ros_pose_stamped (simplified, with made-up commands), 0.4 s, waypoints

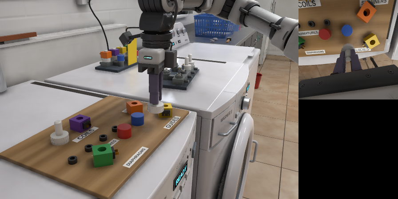R 603 175 92, 0 0 -100, 15 -99 0, 15. Base. Camera 342 712 317, 43 -83 -36, -89 -46 0
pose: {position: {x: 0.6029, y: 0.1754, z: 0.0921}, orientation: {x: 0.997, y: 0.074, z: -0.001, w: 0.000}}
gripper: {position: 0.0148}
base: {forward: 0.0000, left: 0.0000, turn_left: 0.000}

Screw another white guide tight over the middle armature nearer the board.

pose: {position: {x: 0.6177, y: 0.1098, z: 0.1333}, orientation: {x: 0.977, y: 0.213, z: -0.005, w: 0.002}}
gripper: {position: 0.0068}
base: {forward: -0.0001, left: 0.0000, turn_left: 0.000}
